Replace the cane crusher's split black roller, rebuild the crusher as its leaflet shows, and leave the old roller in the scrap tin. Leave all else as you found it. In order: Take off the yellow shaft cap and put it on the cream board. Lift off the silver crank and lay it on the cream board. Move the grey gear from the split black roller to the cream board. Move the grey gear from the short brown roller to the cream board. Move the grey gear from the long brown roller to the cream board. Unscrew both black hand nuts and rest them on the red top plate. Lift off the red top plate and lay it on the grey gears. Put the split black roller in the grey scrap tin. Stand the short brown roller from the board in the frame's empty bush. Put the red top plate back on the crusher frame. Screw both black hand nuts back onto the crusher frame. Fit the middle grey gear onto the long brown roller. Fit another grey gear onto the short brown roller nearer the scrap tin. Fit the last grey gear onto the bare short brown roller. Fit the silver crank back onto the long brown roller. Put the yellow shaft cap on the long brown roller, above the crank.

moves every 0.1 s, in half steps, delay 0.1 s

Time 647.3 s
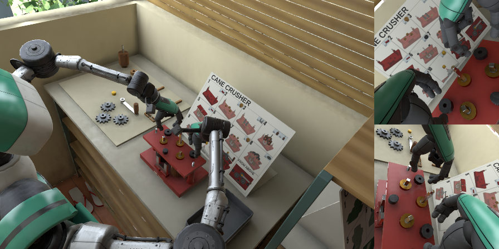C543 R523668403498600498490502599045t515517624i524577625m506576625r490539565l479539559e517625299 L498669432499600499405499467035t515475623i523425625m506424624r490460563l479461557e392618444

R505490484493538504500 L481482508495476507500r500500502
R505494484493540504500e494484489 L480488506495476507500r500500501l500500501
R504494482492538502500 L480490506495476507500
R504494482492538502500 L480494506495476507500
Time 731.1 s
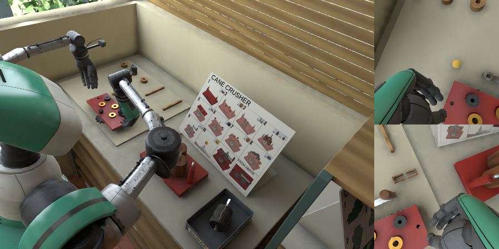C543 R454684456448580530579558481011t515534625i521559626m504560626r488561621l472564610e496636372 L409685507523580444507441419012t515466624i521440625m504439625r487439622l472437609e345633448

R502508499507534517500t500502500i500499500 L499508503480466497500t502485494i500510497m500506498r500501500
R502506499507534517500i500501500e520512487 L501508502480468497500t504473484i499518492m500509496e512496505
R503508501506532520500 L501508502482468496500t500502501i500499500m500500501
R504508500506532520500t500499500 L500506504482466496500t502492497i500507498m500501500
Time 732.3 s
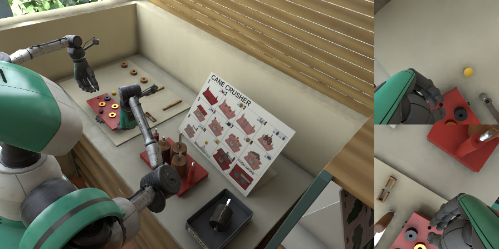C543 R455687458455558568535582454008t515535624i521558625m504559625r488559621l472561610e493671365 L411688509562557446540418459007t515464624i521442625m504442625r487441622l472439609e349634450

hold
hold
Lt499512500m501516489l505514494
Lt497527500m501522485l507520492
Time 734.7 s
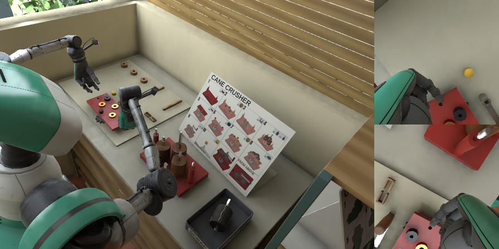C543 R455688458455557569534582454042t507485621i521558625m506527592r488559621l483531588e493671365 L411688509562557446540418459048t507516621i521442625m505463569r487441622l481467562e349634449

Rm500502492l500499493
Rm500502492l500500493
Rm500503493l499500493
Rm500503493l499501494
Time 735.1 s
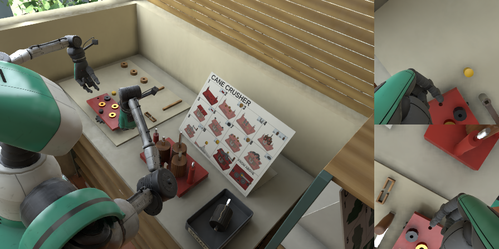C543 R455688458455557569534582454044t507485621i521558625m506530580r488559621l484529577e493671365 L411688509562557446540418459048t507516621i521442625m505463569r487441622l481467562e349634449

R500502500m500504493l499501494 L500502500
R499514503m500504494l499502494 L502514499
R499530503m500504494l499502494e503506494 L501526497
R500540504l499502494e510504493 L499536498
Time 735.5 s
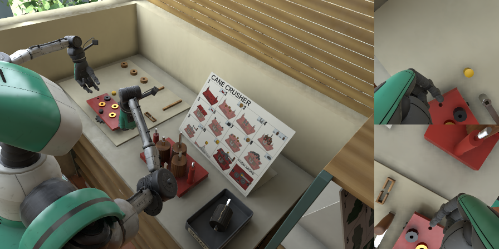C543 R455689458455557569534582454046t507485621i521558625m506535571r488559621l483531569e493672364 L411690509562557446540418459048t507516621i521442625m505463569r487441622l481467562e349635450

R500544504500498500500l499502494e511502492 L499538498
R500544504e510502493 L501542497
R498542505e509500495 L502538495
R492534511e501494502 L508528489
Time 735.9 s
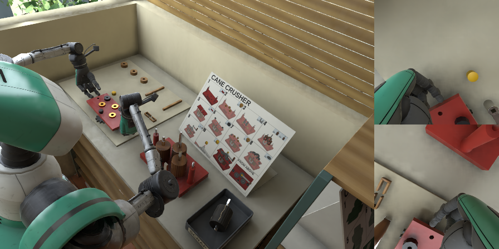C543 R455697459455557568535582454047t507485621i521558625m506537568r488559621l481533562e495672363 L411697508562557446540418459048t507516621i521442625m505463569r487441622l481467562e350637450

R487522518e492490511 L513514482
R482508521e486486516 L516502480
R483502518e483488516 L515500481
R486498512e490490510 L512498489
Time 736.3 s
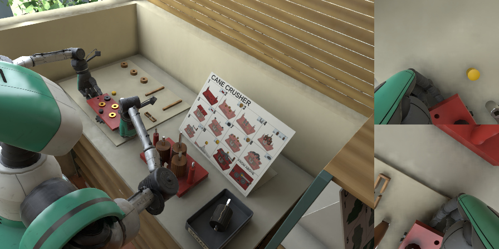C543 R453703462455557568535582454047t507485621i521558625m506537568r488558621l481533562e494670365 L414701505562557446540418459048t507516621i521442625m505463569r487441622l481467562e349638449

Re495496503
hold
R502498499
hold
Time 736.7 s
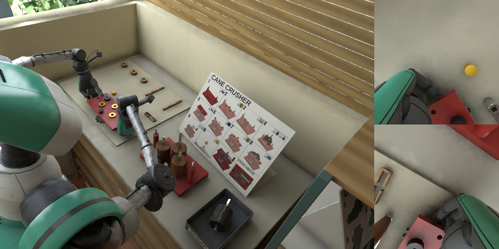C543 R452702464455557568535582454047t507485621i521558625m506537568r488559621l481533562e492669366 L415701504562557446540418459048t507516621i521442625m505463569r487441622l481467562e348637449

R500494500 L499494498
R500486500 L500486500
R500478500 L500476500
R502470499 L500470500
R504454498e500492504 L504454498
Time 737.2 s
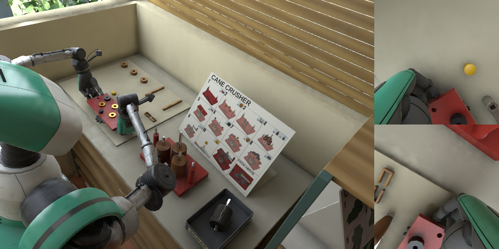C543 R452701464455558568535582454048t507485621i521560626m506537568r487561622l481533562e492668367 L415699504562557446540418460049t507516621i521440626m505463569r487439623l481467562e348637449

R510434493e503486505 L506436494
R518418488e512476505 L516416492
R531402486500498500500e522460504 L527400488
R541394483e530450502 L536392483500500500500
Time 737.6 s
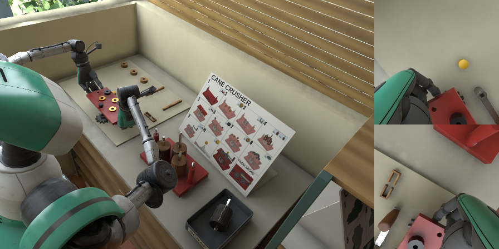C543 R453689463455557568535582454049t507485621i521561626m506537568r487562622l481533562e493665368 L417688504562557446540418459049t507516621i521439626m505463569r487439623l481467562e347634448

R544390481500498500500e534440500 L539388479500498500500
R548396472e539444493 L546394471
R557406458e548448479 L555404459
R569426443e560464463 L566424445
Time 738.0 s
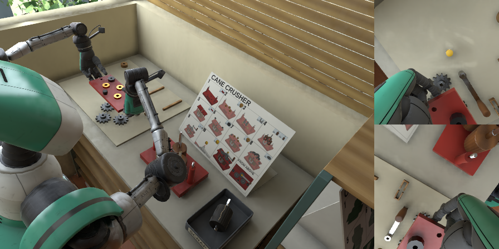C543 R462668460454557568535582455049t507485621i521561626m506537568r487562622l481533562e500655368 L424667499563557447541418460049t507516621i521439626m505463569r487439623l481467562e349629449

R579446431500498500500e570472444 L576444430
R583472422e574488431 L580470421
R584484419e568500423 L582482415
R584496414e560514421 L579494415
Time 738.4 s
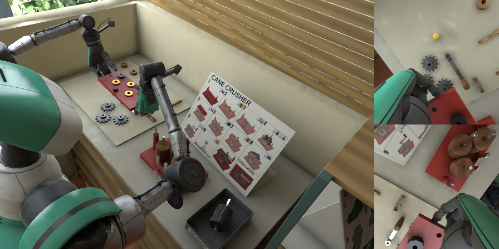C543 R477657447454557568536582455049t507485621i521561626m506537568r487562622l481533562e513649357 L439655487563557447541418460050t507516621i521439626m505463569r487439623l481467562e353625450

R584498414i500497499e557506411 L581494414
R583500413e555494403 L581496414
R584498414e547490402 L581496414
R583498413e540484397 L581498414e548480506
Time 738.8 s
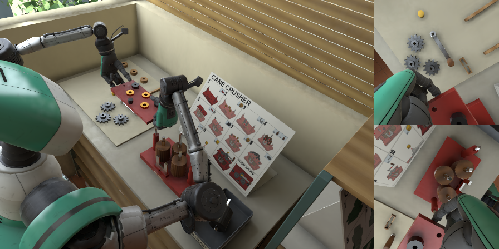C543 R495657427454557568535582455049t507485621i521561626m506537568r487562622l481533562e527650334 L458655467562557447541418460050t507516621i521439626m505463569r487438623l481467562e361622451

R584498414e531486397 L579496415e553478506
R584496414e521490400 L579494415e558476503
R581498414 L579496415e566480501
R578498417 L576498418e565484499
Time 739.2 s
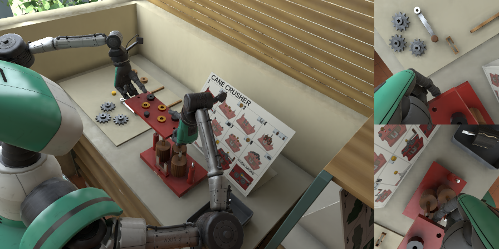C543 R510657413453557568535582455049t507485621i521561626m506537568r487562623l481533562e532648319 L472655452562557447541418460050t507516621i521439626m505463569r487438623l481467562e369618452

R571500426 L570500426e566486496
R556506443 L554506444e552488495
R533520464 L531518465
R514524484 L513522486
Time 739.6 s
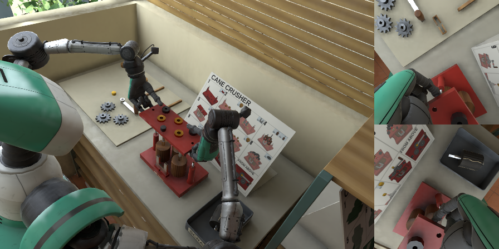C543 R524658398453557568535582455049t507485621i521561626m506537568r487562622l481533562e532648302 L486656437562557447541418460050t507516621i521439626m505463569r487438623l481467562e382615451

Li499504499
Ri500496499 L498502501
Li500504499
R498496496
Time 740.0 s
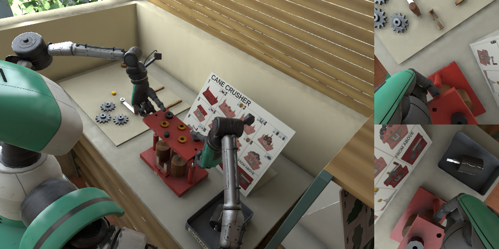C543 R526661396453557567535582455049t507485621i521561626m506537568r487562623l481533562e532648299 L488659436563557446540418460049t507516621i521439626m505463569r487438623l481467562e383616451

hold
hold
R499500494497502499500 L500504500497500499500
R500504491496504497500 L503514496495502498500
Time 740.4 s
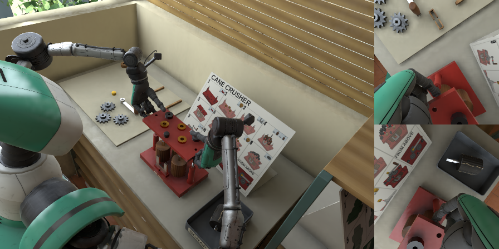C543 R526661396454557567535582455049t507485621i521561626m506537568r487562622l481533562e532648299 L488659435563556446540417460049t507516621i521439626m505463569r487438623l481467562e383616452

R498512492496502497500 L503522496
R498520496 L499522498
R499524498 L497524499
R499526498 L497526499
